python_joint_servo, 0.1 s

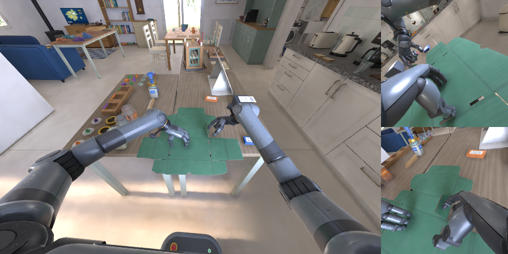R joints 36 25 -20 80 62 -78 38, 628 -87 890, -41 61 -68, 90 16 -41, 45, tips 17 4 122, 27 87 124, 6 44 75, -13 40 67. L joints 43 47 -49 92 89 -62 -49, 563 103 839, 1 -1 -100, -6 100 -1, 63, tips 17 -7 124, 27 -86 125, 6 -86 124, -16 -86 121. Torso joints 663. Base. Head 4 45. Camera 126 4 1420, 70 5 -71, 7 -100 0
right.servo_j([0.631, 0.432, -0.350, 1.398, 1.091, -1.359, 0.666])
right.gripper.move(0.045)
right.move_thumb(0.017, 0.004, 0.122)
right.move_index(0.027, 0.087, 0.124)
right.move_middle(0.006, 0.044, 0.075)
right.move_ring(-0.013, 0.040, 0.067)
left.servo_j([0.748, 0.819, -0.860, 1.612, 1.560, -1.084, -0.847])
left.gripper.move(0.063)
left.move_thumb(0.017, -0.007, 0.124)
left.move_index(0.027, -0.086, 0.125)
left.move_middle(0.006, -0.086, 0.124)
left.move_ring(-0.016, -0.086, 0.121)
torso.move(0.663)
base.move(0.000, 0.000, 0.000)
head.move(0.069, 0.792)

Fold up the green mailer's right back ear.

right.servo_j([0.644, 0.389, -0.383, 1.360, 1.069, -1.322, 0.659])
right.move_middle(0.006, 0.044, 0.074)
left.servo_j([0.732, 0.802, -0.862, 1.572, 1.578, -1.075, -0.893])
left.gripper.move(0.060)
left.move_thumb(0.015, -0.011, 0.124)
left.move_middle(0.006, -0.088, 0.125)
torso.move(0.662)
head.move(0.067, 0.794)
